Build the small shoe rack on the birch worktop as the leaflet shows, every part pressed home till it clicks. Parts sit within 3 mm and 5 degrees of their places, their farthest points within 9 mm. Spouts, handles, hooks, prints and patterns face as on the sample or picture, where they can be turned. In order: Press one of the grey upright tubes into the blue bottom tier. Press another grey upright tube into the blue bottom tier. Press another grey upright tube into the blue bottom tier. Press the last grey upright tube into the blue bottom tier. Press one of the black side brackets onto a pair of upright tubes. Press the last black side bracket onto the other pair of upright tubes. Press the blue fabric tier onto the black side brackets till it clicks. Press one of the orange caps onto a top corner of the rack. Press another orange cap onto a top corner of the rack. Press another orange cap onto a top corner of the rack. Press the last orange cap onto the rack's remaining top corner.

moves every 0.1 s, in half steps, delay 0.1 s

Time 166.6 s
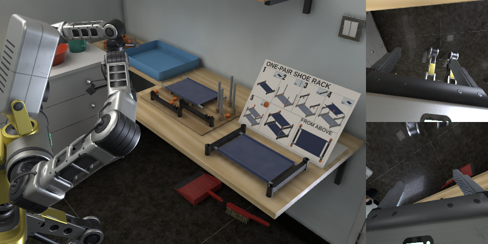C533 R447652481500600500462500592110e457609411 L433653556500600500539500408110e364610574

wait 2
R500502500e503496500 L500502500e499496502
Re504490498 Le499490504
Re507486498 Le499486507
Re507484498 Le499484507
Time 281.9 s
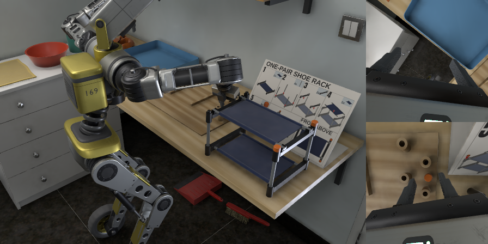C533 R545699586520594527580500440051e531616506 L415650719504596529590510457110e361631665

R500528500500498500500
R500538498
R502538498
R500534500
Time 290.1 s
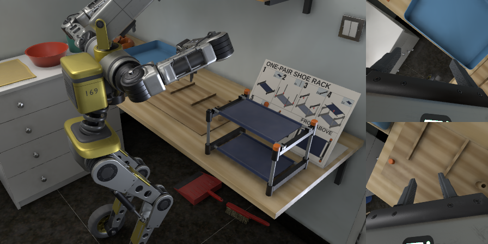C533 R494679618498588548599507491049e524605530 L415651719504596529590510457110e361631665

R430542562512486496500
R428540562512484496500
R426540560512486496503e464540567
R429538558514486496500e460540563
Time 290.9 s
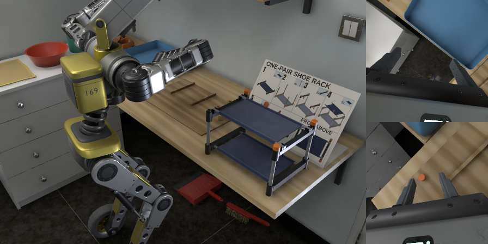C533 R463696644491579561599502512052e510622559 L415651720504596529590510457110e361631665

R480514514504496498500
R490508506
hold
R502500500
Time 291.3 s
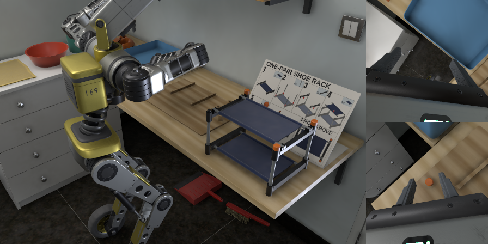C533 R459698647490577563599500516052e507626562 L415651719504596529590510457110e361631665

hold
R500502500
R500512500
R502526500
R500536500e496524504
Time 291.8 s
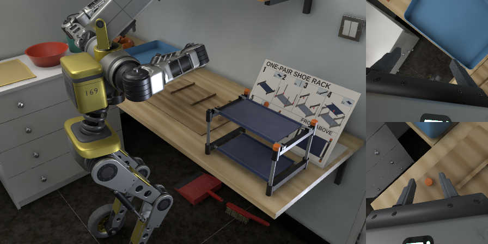C533 R459699647490577563599500515052e507627562 L415650719504596529590510457110e361631665

R498540498e496526502
R500534498e496528502
R500524500e498526500
Re502518496
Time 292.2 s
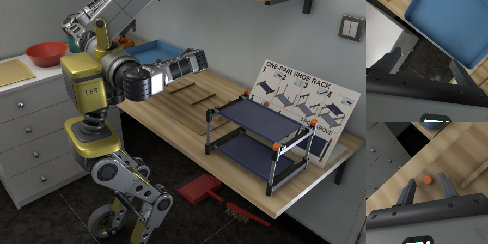C533 R459707647490577564599500515052e506633562 L415650719504595529590509457110e361631665

R500502500
hold
R500500500500500500460
R500500502500500500460
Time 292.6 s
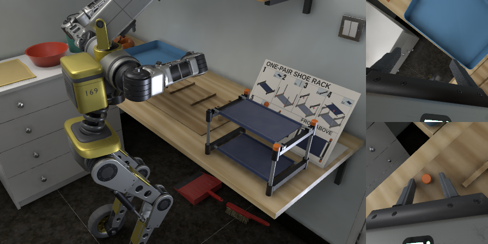C533 R459709646490577563599500515052e506635562 L415650719504596529590510457110e361631665

R500500500500500500463
R500500500
hold
hold
R500486500
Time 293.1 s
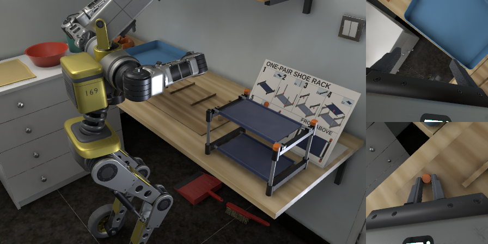C533 R459709647490577563599500515021e506635562 L415650719504596529590510457110e361631665

R502472496
R515462472500496500500
R525458445498492500500e545454459
R536456425498490500500e549446445
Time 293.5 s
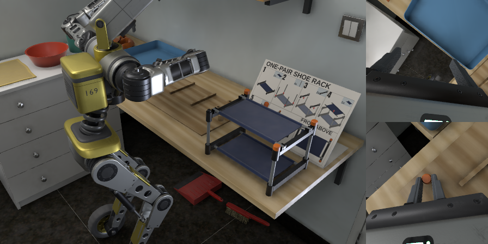C533 R460704644490577563599500516021e509631559 L415651720504596529590509457110e361631665

R538458417498490500500e554444429
R540460413498488500500e548448423
R542462411498488500500e544444413
R542462409498488500500e534440411
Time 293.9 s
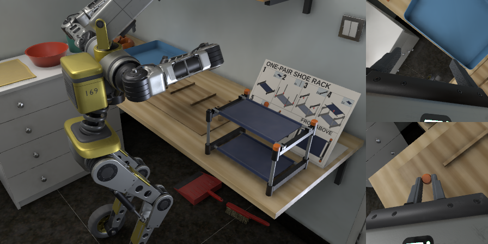C533 R469694627485577562597500524021e520620545 L415651719504596529590510457110e361631665

R542464409498488500500e524434407
R542464411498488500500
R542464409498488500500
R542462409496488500500e488424402
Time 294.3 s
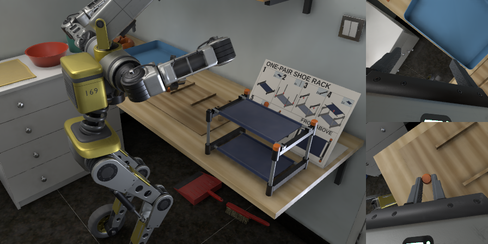C533 R478686607480578560595500533021e526606524 L415651719504596529590509457110e361631665

R542462411498488500500e481436397
R542464417500490500500e489482380
R540466421500490500500e501544358
R540466419498488500500e494566356
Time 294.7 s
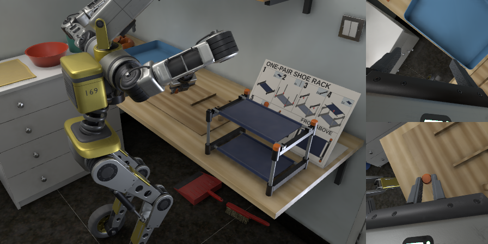C533 R487677588475578557592500540021e524596499 L415651720504596529590509457110e361631665

R542466413498488500500
R540466409500488500500
R542464409500488500500
R544464409500488502500
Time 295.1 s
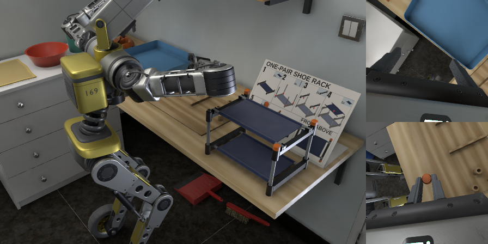C533 R496669569471578555588499547021e519609469 L415651720504596529590509457110e361631665

R544466409498486502500
R542468407498486500500
R544468407500488500500
R544470407500488502500
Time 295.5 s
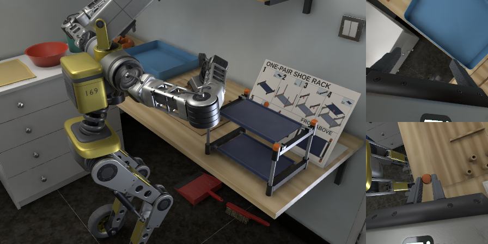C533 R505661549465578552583500556021e506621450 L415650719504596529590509457110e361631665

R544474409500488502500
R538480423500490502500
R529488441500492502500
R521496457
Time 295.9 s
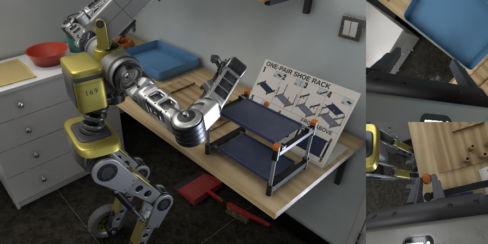C533 R514656530460577550578500562021e497629443 L415650719504596529590509457110e361631665

R515504468498496500500
R508504482
R504502494
hold
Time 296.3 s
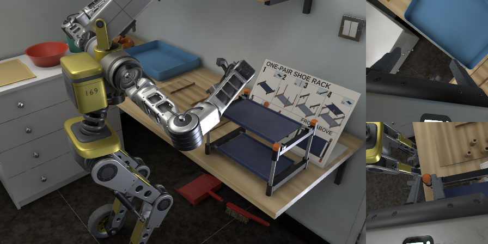C533 R517655523459577549576500565021e495630442 L415650719504596529590509457110e361631665

hold
R502510498
R502520498502500500500
R500522498
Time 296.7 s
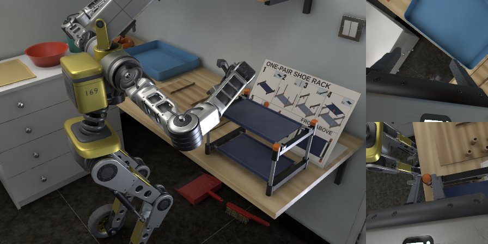C533 R518657523459577549576500565021e495630442 L415650719504596529590510457110e361631665

R500520500
R500520502
R500520500
hold
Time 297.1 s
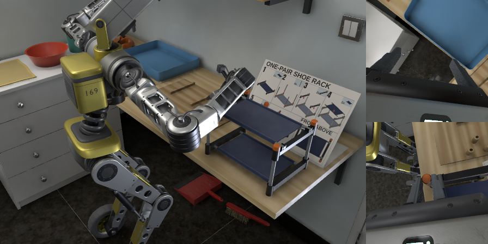C533 R518662523458577549576500565021e494631442 L415650719504596529590509457110e361631665

R500506500
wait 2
R500512500
R500518500e498508502
R500522500e500510502
R502526500
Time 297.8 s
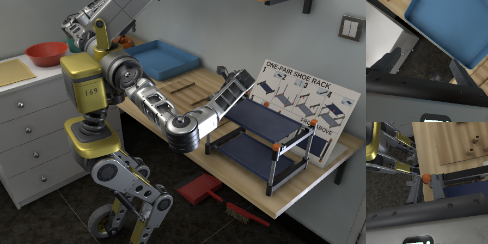C533 R518662523458576550576499565021e494632441 L415650719504596529590509457110e361631665

R502528500
hold
hold
R502516500
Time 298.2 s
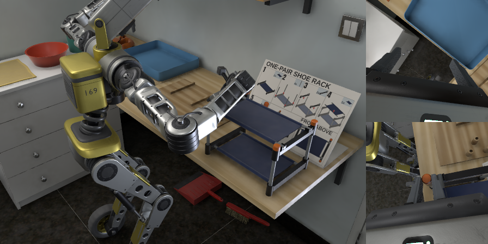C533 R518662523458575551576499565021e494633441 L415651719504596529590509457110e361631665

R502506500494502498513
R502504500
R500498500
R498482500
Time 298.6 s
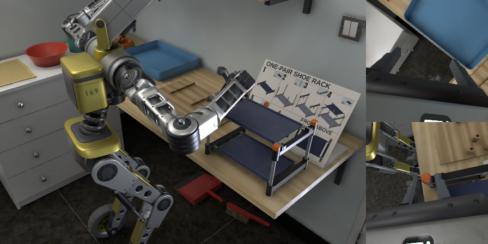C533 R518663523458576550577500564034e494633442 L415650719504596529590510457110e361631665

R496468500500500500506
R480456496
R460448491500500500508
R440448489
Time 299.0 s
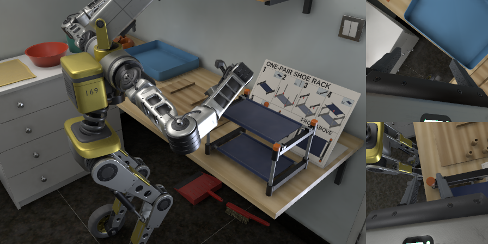C533 R515655522459576550577500564048e494633441 L415650720504596529590510457110e361631665

R430448486500500500507
R428450486
R434452488500498502503
R448462491e496512500
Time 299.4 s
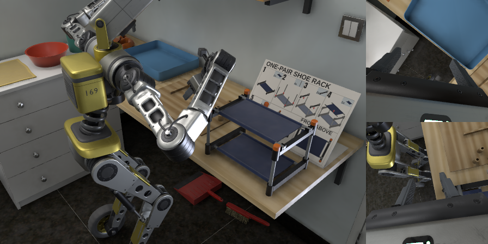C533 R500644519459577550577499564058e489637439 L415650719504596529590510457110e361631665

R460472493e500512502
R470484493
R478494495500500500500
R490500498
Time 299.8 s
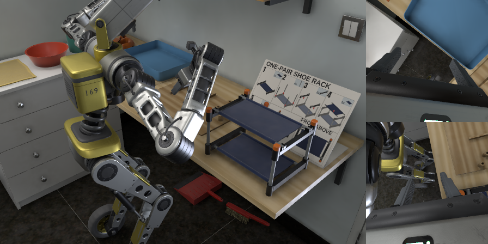C533 R492638517459577549576500565058e488640439 L415651719504596529590510457110e361631665

R498502500500500500503
hold
R500500500
hold
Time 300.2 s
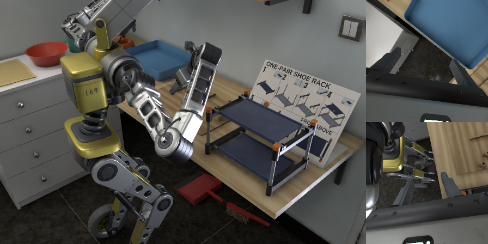C533 R491638517459577549577499564061e487640439 L415650719504596529590510457110e361631665

hold
hold
hold
hold
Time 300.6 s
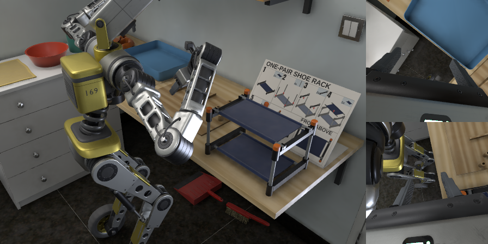C533 R491638517459577549576499564061e487640439 L415650719504596529590510457110e361631665

hold
hold
hold
hold
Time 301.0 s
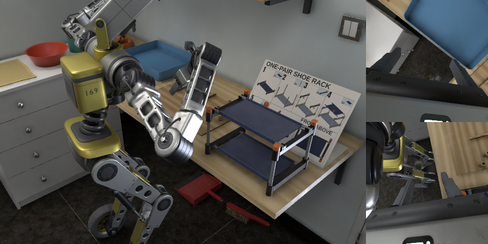C533 R491638517459577549576499564061e487640439 L415650719504596529590510457110e361631665

done
